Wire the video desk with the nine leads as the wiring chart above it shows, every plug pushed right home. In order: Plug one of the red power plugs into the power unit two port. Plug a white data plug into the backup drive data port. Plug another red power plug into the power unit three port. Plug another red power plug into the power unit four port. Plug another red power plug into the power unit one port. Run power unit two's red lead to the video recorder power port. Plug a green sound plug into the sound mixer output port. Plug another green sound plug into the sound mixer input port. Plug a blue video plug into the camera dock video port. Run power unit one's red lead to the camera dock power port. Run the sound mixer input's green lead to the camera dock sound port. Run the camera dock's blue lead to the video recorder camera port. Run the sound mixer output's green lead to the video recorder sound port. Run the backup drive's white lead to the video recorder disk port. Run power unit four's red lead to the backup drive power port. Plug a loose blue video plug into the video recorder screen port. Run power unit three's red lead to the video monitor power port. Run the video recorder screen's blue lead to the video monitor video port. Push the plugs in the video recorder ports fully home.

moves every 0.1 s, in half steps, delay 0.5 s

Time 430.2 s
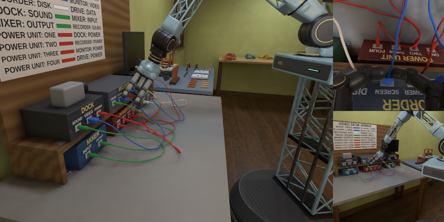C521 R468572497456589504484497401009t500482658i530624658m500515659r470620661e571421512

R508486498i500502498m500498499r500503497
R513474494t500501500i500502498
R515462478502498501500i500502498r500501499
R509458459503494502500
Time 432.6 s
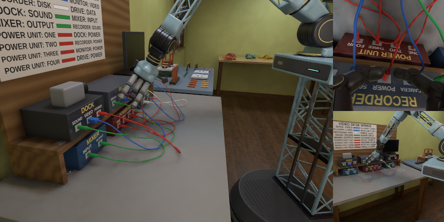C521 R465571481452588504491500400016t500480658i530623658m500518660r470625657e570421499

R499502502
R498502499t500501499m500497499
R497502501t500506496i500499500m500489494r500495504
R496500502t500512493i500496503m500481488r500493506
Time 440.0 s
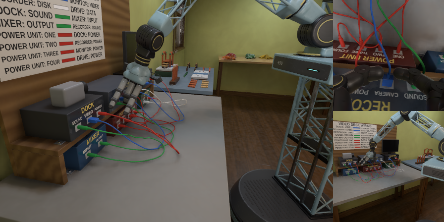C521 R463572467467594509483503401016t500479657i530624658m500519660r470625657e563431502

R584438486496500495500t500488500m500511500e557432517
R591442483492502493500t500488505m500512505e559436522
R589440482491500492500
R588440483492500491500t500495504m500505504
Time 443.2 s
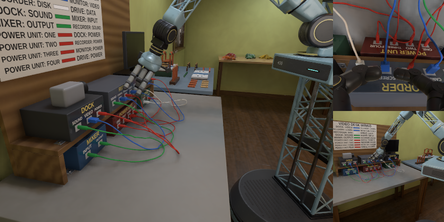C521 R469566496457590504483496401022t500475657i530624658m500521660r470619662e574418517

R500512500r500502498
R500522500
R500518500r500504496
hold
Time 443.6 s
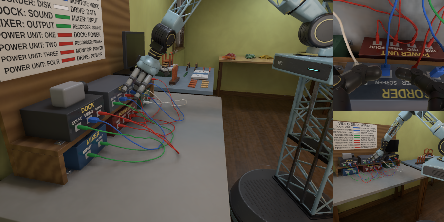C521 R469567496457590504483496401024t500475658i530624657m500523660r470623658e573419515

hold
Rr500504496
R502502501
R507508504
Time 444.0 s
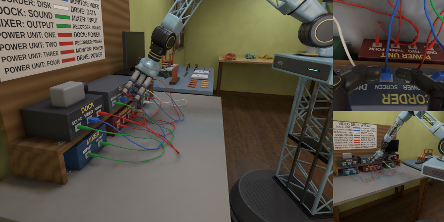C521 R468570496457590504483496401025t500475658i530624657m500523660r470622659e572420514

R512512507501498503500t500502500m500498500r500503497
R508510507t500505500m500495500
Rm500495500
R498502503t500504501m500495500
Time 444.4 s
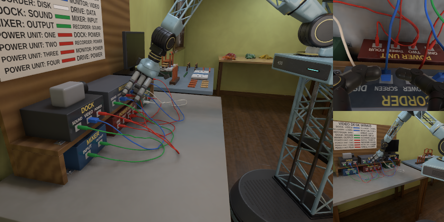C521 R469571496456590504483496401025t500475658i530624657m500523660r470622660e571420514

R496500502m500496500
Rt500503500m500497500
R496500500t500501499i500499501m500497498r500503497
R496500500t500505497i500495505m500490495r500500499
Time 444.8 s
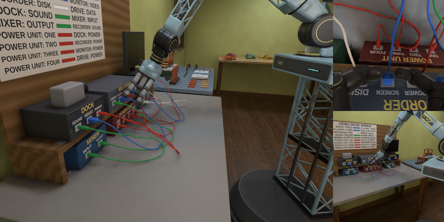C521 R470572497455589504484497401017t500479657i530624657m500519660r470621660e571420510

R496500500t500509495i500493506m500484491r500497503
R493500500i500493506m500486493r500494505
R490498501t500499502i500505496m500506503r500506494
R488496500501502498500t500498503i500507493m500508504r500507493
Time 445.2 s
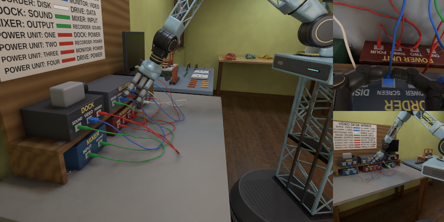C521 R470572497455589504484497401010t500482658i530624657m500515660r470621660e571420511

R484496500i500508493m500508504r500508493
R481496501t500497503i500504497m500504502r500505496
R479494500i500500501m500499500r500505495
R478494501499498502500t500496504r500501499
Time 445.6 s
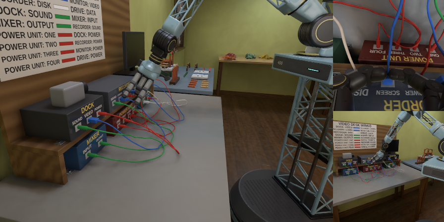C521 R469572497455589504484496401001t500485656i530620662m500510657r470619662e571421512

R481496501t500493504m500500499
R493496500t500490504m500503499
R504498498t500489505
R506500501t500490505
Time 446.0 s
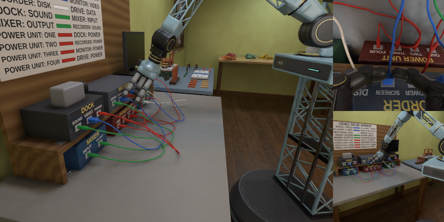C521 R469572497457590505483497402008t500485656i530627655m500517661r470624658e570421513

Rt500492503
Rt500500499
hold
Rt500503499
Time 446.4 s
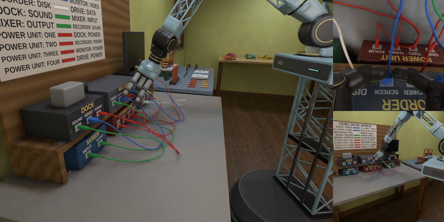C521 R469572496456590504484496401012t500482657i530624658m500517660r470625657e571421512

R501496498t500503499
R508486498
R515472502t500499499m500503500
R521462516498500496500
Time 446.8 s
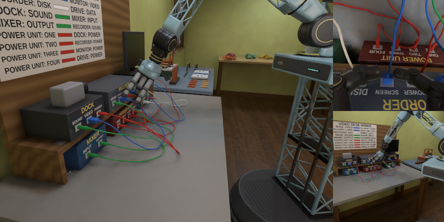C521 R470572496456590504484497401019t500476659i530624658m500518660r470625657e571420511

R522460531493500492500
R513470554490500490500e527500605
R504480569489498487500e522514602
R494500559490498490500e508524578
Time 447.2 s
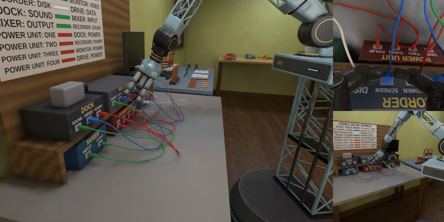C521 R471569496456590504484496401017t500478658i530624658m500519660r470625657e573418512

R486526536492500493500e486534540
R484534512
R491522500
hold
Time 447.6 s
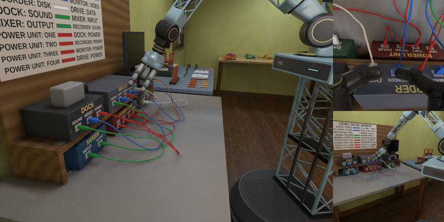C521 R474563506462592499484492402021t500477658i530624658m500521660r470625657e579416530

hold
hold
R500512500
R502522501
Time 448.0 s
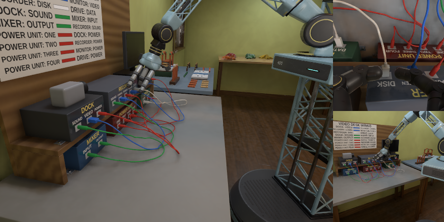C521 R472568510465593496484489402021t500477658i530624658m500521660r470625657e576422535

R500520500
hold
hold
hold
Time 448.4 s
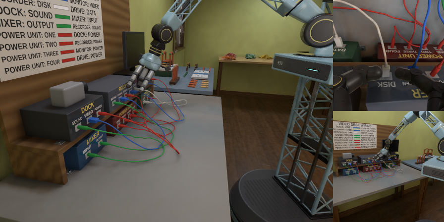C521 R472568510464593496483489402021t500477658i530624658m500521660r470625657e576422535

R503512502497500505500
R507520504496500511500t500502500m500499500
R507516504497500510500t500506500m500495500
R503504499498500503500
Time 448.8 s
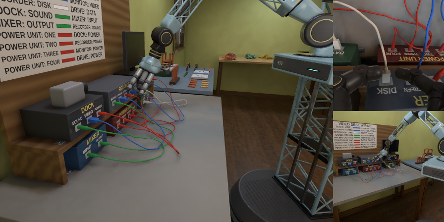C521 R472571510464593496483489402021t500477658i530624658m500521660r470625657e575423534

R497500501m500495500
Rt500503500m500496500
Rt500500499m500497499
R498500499t500506496i500498502m500489494r500496503
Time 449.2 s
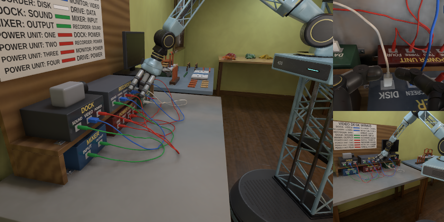C521 R473573511460591494484487402018t500479658i530624658m500520660r470625657e574423532

R496500500t500501500i500501499m500499500r500500499
R495500501t500503499i500500499m500495498r500499501
R493496500t500505498i500496503m500491496r500494505
R490494501t500506497i500492506m500490495
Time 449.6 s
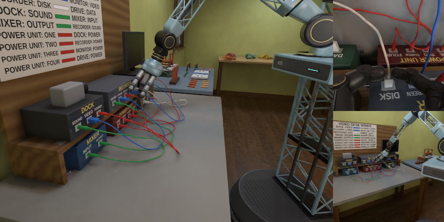C521 R472574511460591494484486402009t500483658i530624658m500515660r470625657e574423533

R488492500t500505498i500493506m500492497r500492506
R486492501t500503499i500495503m500494498r500492506
R483494502t500502500i500498502m500496499r500492505
R480494502i500497502m500497500r500492505
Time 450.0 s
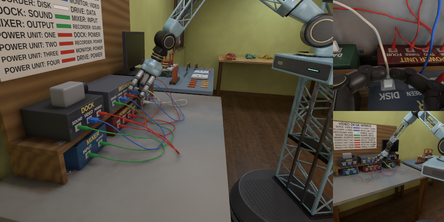C521 R472574511460591494484486402003t500485656i530619662m500511658r470622659e574424533

R479494504t500501500i500496503m500498500r500492505
R482494503i500497501m500499500r500493504
R493496500t500499501i500503498m500501501r500501500
R504498498t500496501i500510493m500504501r500513491
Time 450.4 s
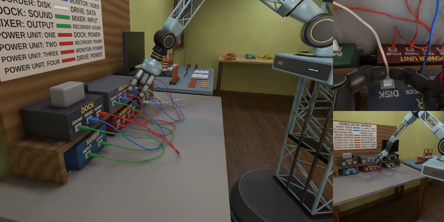C521 R472573511460591494484486402002t500485656i530609669m500510658r470611667e574424534

R506498497t500495501i500514490m500506501r500518487
Rt500495501m500506501r500515488
Ri500508493r500509493
Ri500506495
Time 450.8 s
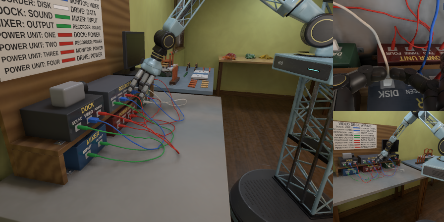C521 R472573511459591494484486402004t500485656i530607671m500512659r470604672e574423533

R501498498r500502498
R508486498i500505496
R518470497t500499500i500503497m500501500
R536446493t500495500m500505500
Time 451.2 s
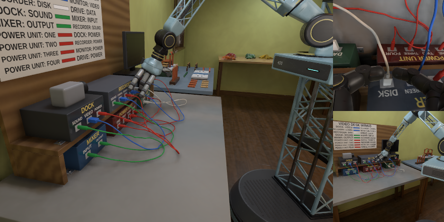C521 R472572511459591494484486402014t500480657i530620661m500517660r470621659e575422533

R553428489502500497500t500492500m500508500
R571428485504500493500t500489501m500510500
R584440481504498489500t500488502m500511500
R590446480504498484500t500488504m500511504
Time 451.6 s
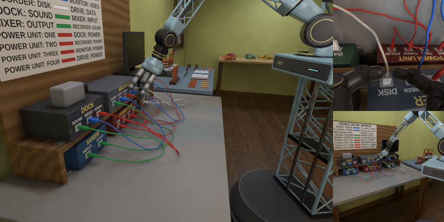C521 R474570510459591494484486402016t500479658i530624657m500519660r470624657e577420533

R591444483505498482500t500491504m500509505
R591440483506500485500
R589438482503500490500
R588438479501500494500t500499501
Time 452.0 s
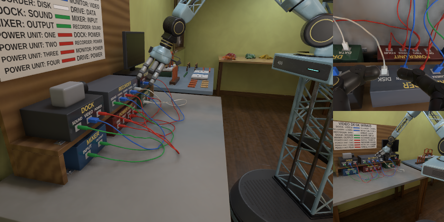C521 R488556507463593495484489402037t500469658i530625656m500529660r470624657e589406530

R583444483
R554470490500500496500
R523498497501500494500
hold
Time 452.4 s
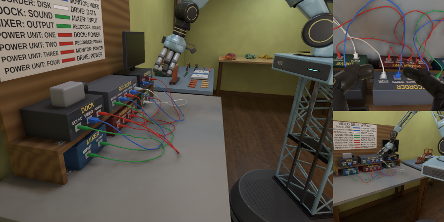C521 R507543503470596499484494402054t500460662i530625656m500538665r470624657e604394527

hold
hold
hold
hold
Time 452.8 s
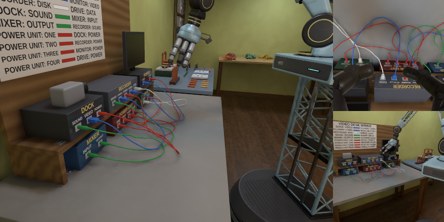C521 R519536500472596499484494402055t500460663i530625656m500538665r470624656e615386524

hold
hold
hold
hold
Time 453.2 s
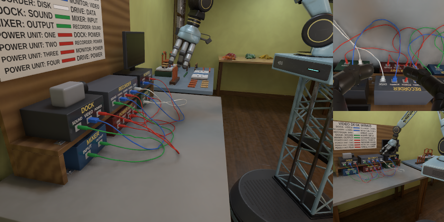C521 R519536501474596499483495402054t500460663i530625656m500538665r470624656e614387525

hold
hold
hold
hold
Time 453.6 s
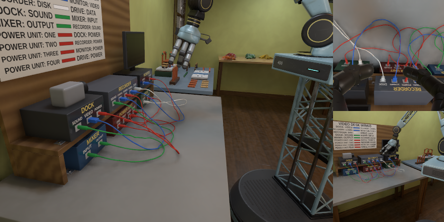C521 R519537501474597499483495402054t500460663i530625656m500538665r470624656e614387525

hold
hold
hold
hold
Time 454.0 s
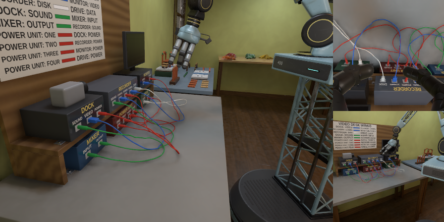C521 R519537501474597499483495402054t500460663i530625656m500538665r470624656e614387525

hold
hold
hold
hold
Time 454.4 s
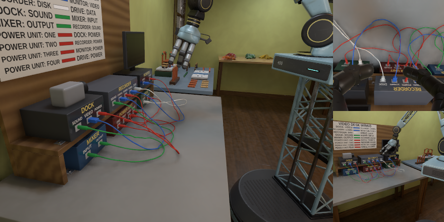C521 R519537501474597499483495402054t500460663i530625656m500538665r470624656e614387525

done
